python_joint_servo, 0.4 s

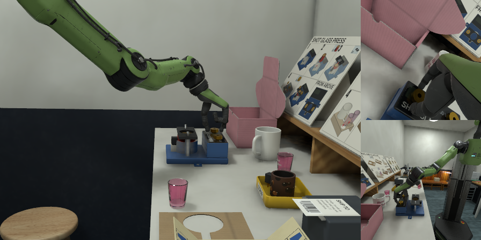R joints 29 36 59 -72 60, 540 -567 87, 0 0 -100, 29 -96 0, 18, tips 15 23 125, 15 68 126, 6 44 74, -10 41 66. Torso joints 779. Base. Camera -750 -719 383, 96 20 -21, 21 -98 2
arm.servo_j([0.504, 0.631, 1.021, -1.253, 1.039])
arm.gripper.move(0.018)
arm.move_thumb(0.015, 0.023, 0.125)
arm.move_index(0.015, 0.068, 0.126)
arm.move_middle(0.006, 0.044, 0.074)
arm.move_ring(-0.010, 0.041, 0.066)
torso.move(0.779)
base.move(0.000, 0.000, 0.000)

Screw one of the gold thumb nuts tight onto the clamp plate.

arm.servo_j([0.504, 0.630, 1.020, -1.252, 1.039])
arm.gripper.move(0.000)
arm.move_thumb(0.015, 0.032, 0.123)
arm.move_index(0.016, 0.056, 0.123)
arm.move_middle(0.006, 0.044, 0.072)
arm.move_ring(-0.010, 0.041, 0.065)
